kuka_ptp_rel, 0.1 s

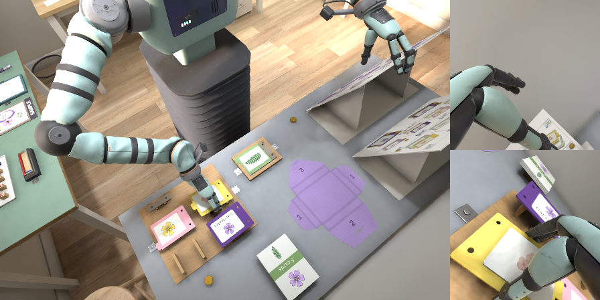R joints 51 62 -93 111 22 -63 119, 415 -242 26, 4 0 -100, 100 1 4, 81, tips 13 -11 103, 18 89 104, 3 84 105. L joints 45 57 -21 125 63 -93 75, 525 209 390, 43 -6 -90, -89 14 -43, 81, tips 13 10 103, 18 -89 104, 3 -89 105. Torso joints 312. Base. Camera 714 -304 819, -45 22 -86, 57 82 -9

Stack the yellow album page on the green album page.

R: PTP_REL {A1 -0.26, A2 -0.27, A3 0.03, A4 -0.45, A5 -0.33, A6 0.21, A7 0.01}
R: GRIP(70.1)
